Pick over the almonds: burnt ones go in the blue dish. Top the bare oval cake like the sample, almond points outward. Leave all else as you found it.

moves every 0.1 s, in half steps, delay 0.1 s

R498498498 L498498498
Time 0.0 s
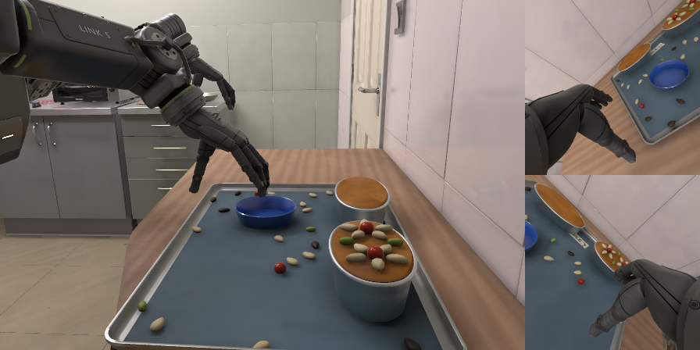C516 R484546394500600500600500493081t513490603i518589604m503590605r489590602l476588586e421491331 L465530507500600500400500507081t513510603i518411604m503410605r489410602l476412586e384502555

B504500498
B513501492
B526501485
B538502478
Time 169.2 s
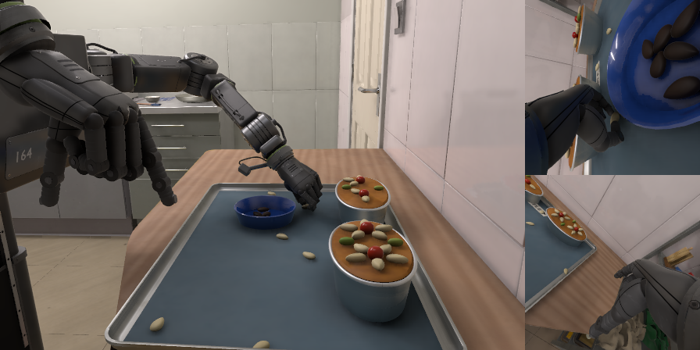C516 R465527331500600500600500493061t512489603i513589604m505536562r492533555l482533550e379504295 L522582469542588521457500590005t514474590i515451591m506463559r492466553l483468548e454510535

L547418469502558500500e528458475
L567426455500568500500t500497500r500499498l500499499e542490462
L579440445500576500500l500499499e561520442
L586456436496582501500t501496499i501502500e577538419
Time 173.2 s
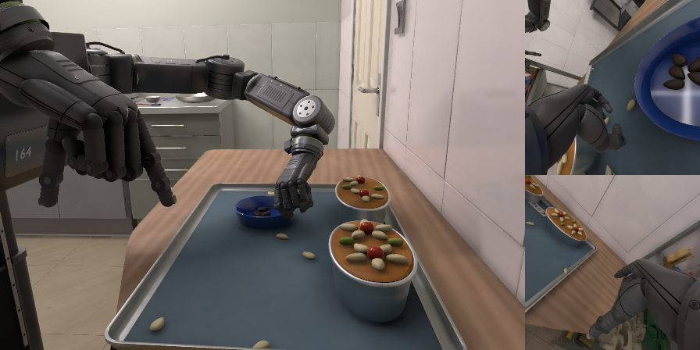C516 R465527331500600500600500493061t512489603i513589604m505536562r492533555l482533550e379504295 L511576435521596481571499570013t515479591i514443591m506463562r492466556l482467550e473514511

L477520496
hold
hold
hold
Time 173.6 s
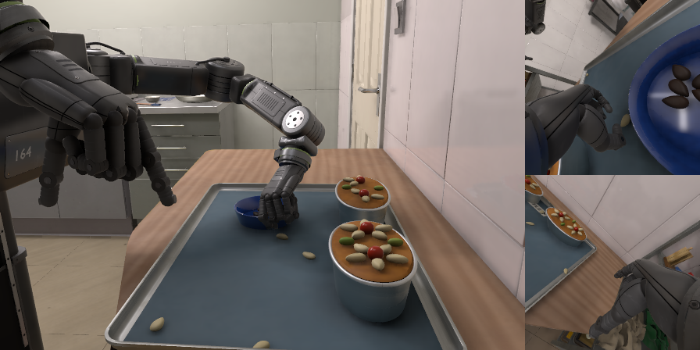C516 R465527331500600500600500493061t512489603i513589604m505536562r492533555l482533550e379504295 L505580433518597481573499568013t515479591i514443591m506463562r492466556l482467550e473515511

hold
L498510502500498500500
L498522502
L498530502500496500500
L498530500t500497500i500502501
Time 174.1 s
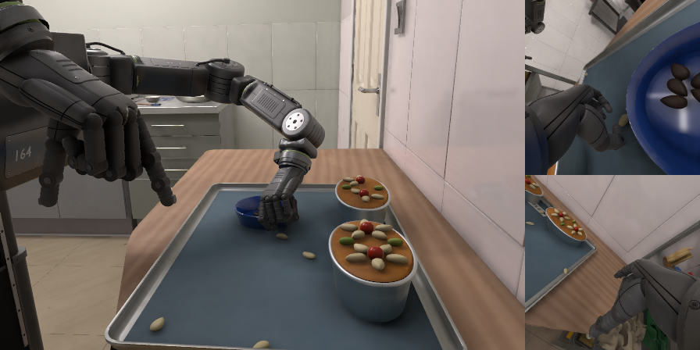C516 R465527331500600500600500493061t512489603i513589604m505536562r492533555l482533550e379504295 L505582434518597482573500569013t515479591i514443591m506463562r492466556l482467550e473516511

L498524500t500495500i500504501
L498516500i501505500
L498508500i501506500
Lt500498500i501506500
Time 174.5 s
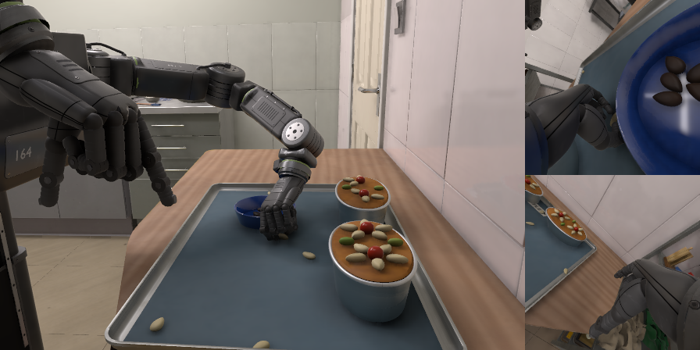C516 R465527331500600500600500493061t512489603i513589604m505536562r492533555l482533550e379504295 L505586433518597482572500570008t515475591i515446592m506463562r492466556l482467550e473518510

Li500505500
L498500502t500502499i500501499
L499490504t500499498i500503498m500500498r500500498l501500499
L501474506500498500500t500497498m500500497l501500498
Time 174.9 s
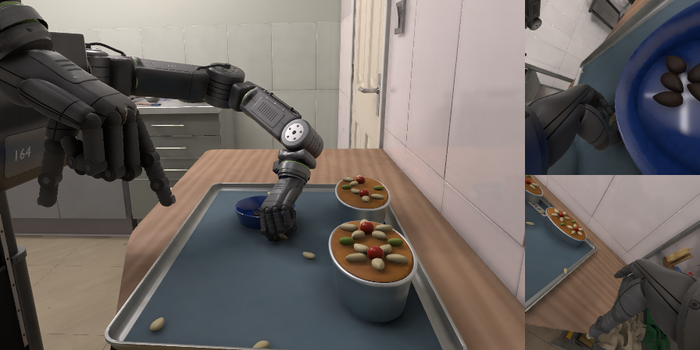C516 R465527330500600500600500493061t512489603i513589604m505536562r492533555l482533550e379504295 L505586433518597482572500570006t514475591i515450592m506463562r492466556l482467550e473518510

L510450512500492500500r500500497
L524434522500484500500i500502500m500500497l500500498
L550428540500472500500r500500498e488466525
L573434554500460500500m500500498r500500498l500499499e490464522
